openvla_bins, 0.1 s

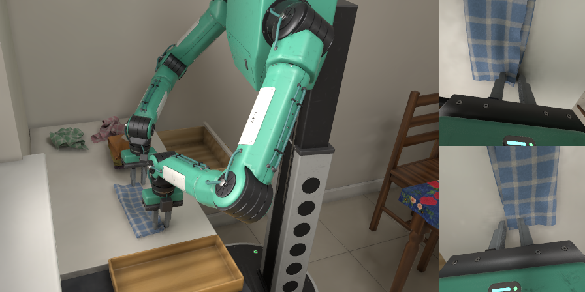R -281 124 1464, -13 88 45, -88 11 -46, 24. L -176 235 1274, -12 88 46, 91 -9 40, 25. Base. Camera 1633, 7 -87 -49

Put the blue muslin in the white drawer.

128 129 128 128 128 128 55 128 128 128 128 128 128 58 128 128 128
